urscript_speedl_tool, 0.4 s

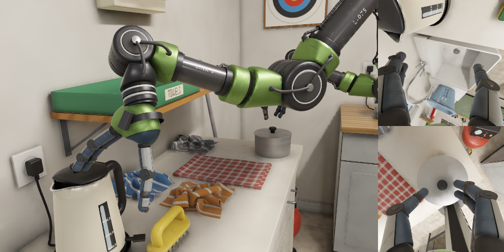R 337 312 1261, -10 98 17, 85 0 52, 50, tips 0 -34 145, 12 32 147, -12 34 147. L -149 232 500, -45 88 -16, 82 33 -47, 126, tips 0 75 145, 12 -74 147, -12 -74 147. Base. Camera 482, -1 26 96, 100 5 0

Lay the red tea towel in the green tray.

speedl(in_tool([-0.014, -0.017, -0.005, 0.00, -0.03, 0.02]), a=5) # right
rq_move(167) # right
set_thumb([0.000, 0.006, 0.000]) # right
set_index([0.000, -0.007, -0.002]) # right
set_middle([0.000, -0.006, 0.000]) # right
speedl(in_tool([0.130, 0.041, 0.034, 0.10, -0.07, -0.28]), a=5) # left
rq_move(43) # left
set_thumb([0.000, -0.039, 0.000]) # left
set_index([0.000, 0.039, 0.000]) # left
set_middle([0.000, 0.039, 0.000]) # left
set_base([0.000, 0.000, 0.000])
